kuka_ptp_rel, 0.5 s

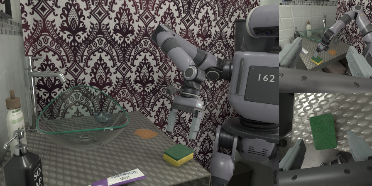R joints -34 128 24 126 -95 53 90, 418 -317 94, 34 -8 -94, -44 -89 -8, 88. L joints 61 26 -8 131 -84 73 4, 318 69 422, 17 -98 -7, -98 -16 -11, 94. Torso joints 301. Camera 1082 -199 400, -89 -38 -25, -40 92 3

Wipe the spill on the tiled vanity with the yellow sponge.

R: PTP_REL {A1 -1.70, A2 0.63, A3 0.22, A4 -0.76, A5 -0.41, A6 -0.96, A7 0.55}
L: PTP_REL {A1 -0.02, A2 -0.02, A3 -0.02, A4 -0.06, A5 -0.01, A6 0.00, A7 -0.06}
